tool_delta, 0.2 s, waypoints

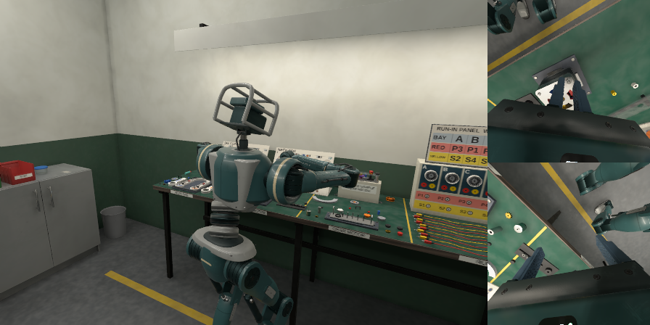R 227 485 1283, 2 100 1, -84 2 -55, 100. L 65 518 1513, 2 100 1, -39 0 92, 17. Base. Camera 611, 0 23 97, 100 -2 0

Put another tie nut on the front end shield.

L499500478500500500500
